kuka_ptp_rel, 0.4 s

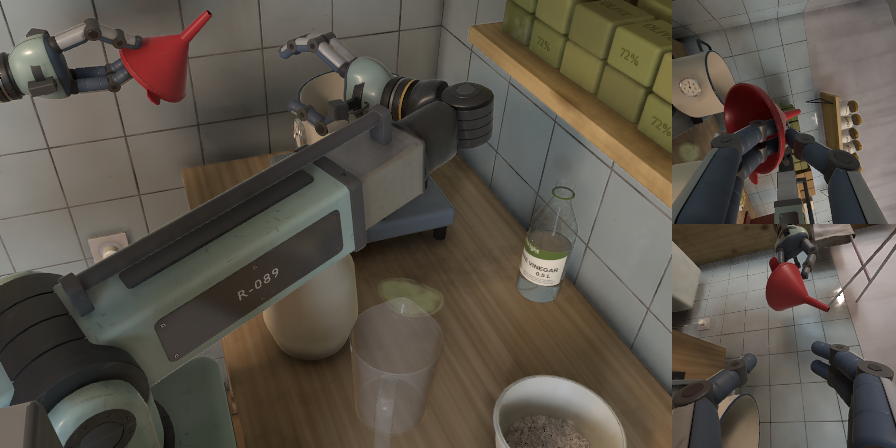R joints 67 97 73 87 -106 -79, 430 -469 1200, 77 63 -9, 13 -2 99, 59, tips 0 -39 146, 12 38 146, -12 37 146. L joints -23 95 72 94 -65 78, 504 -267 1239, 2 -99 11, -26 10 96, 0, tips 0 8 145, 12 -9 147, -12 -8 146. Torso joints 657. Camera -333 -294 1581, 75 -22 -63, -29 -96 0

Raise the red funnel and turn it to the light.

R: GRIP(59.3)
L: PTP_REL {A1 0.01, A2 -0.85, A3 -0.1, A4 2.69, A5 -0.11, A6 -1.75}
L: GRIP(0.4)
